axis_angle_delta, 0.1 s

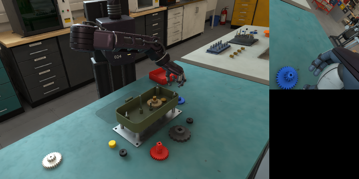R 404 136 105, 0 0 -100, 55 83 0, 26, tips 13 20 104, 20 59 105, 5 58 105, -8 33 56, -18 33 50. Camera 1030 -274 518, -81 29 -51, 37 93 -6

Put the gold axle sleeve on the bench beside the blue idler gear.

position: 1.5 -5.1 2.0; rotation: -0.12 0.96 0.26 0.2; gripper: 1.9; thumb: 0.0 0.3 -0.1; index: -0.1 -0.1 0.0; middle: 0.0 -0.1 -0.1; ring: 0.0 0.0 0.0; little: 0.0 0.0 -0.1
